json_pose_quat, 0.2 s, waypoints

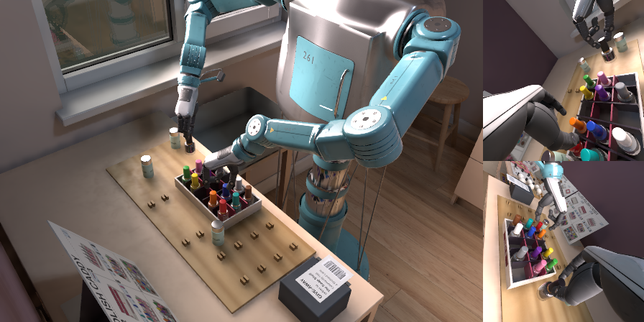R 398 -234 140, 4 2 -100, 80 60 5, 5, tips 15 33 124, 16 62 125, 6 44 69. L 449 -21 117, 4 -3 -100, -77 64 -5, 26, tips 15 -18 125, 16 -76 126, 6 -43 74. Base. Camera 947 677 922, -49 -59 -64, -78 63 1
{"right": {"position": [0.398, -0.234, 0.140], "rotation": [0.014, 0.446, 0.895, 0.018], "gripper": 0.005, "thumb": [0.015, 0.033, 0.124], "index": [0.016, 0.062, 0.125], "middle": [0.006, 0.044, 0.069]}, "left": {"position": [0.449, -0.021, 0.117], "rotation": [0.009, -0.423, 0.906, -0.022], "gripper": 0.026, "thumb": [0.015, -0.018, 0.125], "index": [0.016, -0.076, 0.126], "middle": [0.006, -0.043, 0.074]}, "base": [0.000, 0.000, 0.000]}

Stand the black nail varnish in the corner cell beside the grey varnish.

{"right": {"position": [0.378, -0.179, 0.140], "rotation": [0.012, 0.460, 0.887, 0.016], "gripper": 0.000, "thumb": [0.016, 0.040, 0.122], "index": [0.017, 0.056, 0.123], "middle": [0.006, 0.044, 0.066]}, "left": {"position": [0.493, 0.033, 0.117], "rotation": [0.006, -0.423, 0.906, -0.015], "thumb": [0.015, -0.019, 0.125], "middle": [0.006, -0.044, 0.073]}, "base": [0.001, 0.000, 0.000]}
